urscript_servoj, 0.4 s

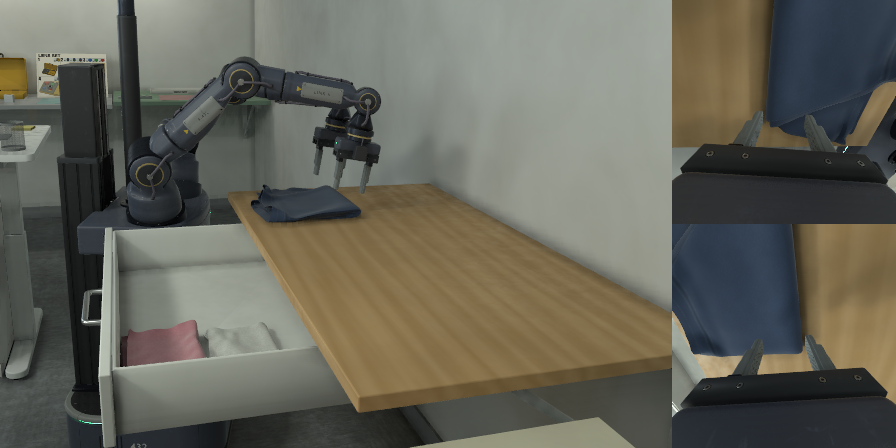R joints -11 48 -19 51 -9 91 -102, 582 -250 944, -16 -4 -99, 97 19 -17, 60. L joints -51 71 -62 48 -139 -96 119, 533 -65 942, -16 -4 -99, -94 -30 17, 60. Torso joints 435. Base. Camera 465 -1994 1354, 5 96 -28, 100 -4 3
servoj([-0.1880, 0.8416, -0.3276, 0.8981, -0.1523, 1.5797, -1.7795]) # right
rq_move(116) # right
servoj([-0.8924, 1.2335, -1.0822, 0.8334, -2.4224, -1.6801, 2.0833]) # left
rq_move(117) # left
set_torso([0.435])
set_base([0.000, 0.000, 0.0000])

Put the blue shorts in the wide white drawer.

servoj([-0.1800, 0.8605, -0.3120, 0.8841, -0.1621, 1.5763, -1.8388]) # right
servoj([-0.8509, 1.2759, -1.0583, 0.7256, -2.4062, -1.7119, 2.0903]) # left
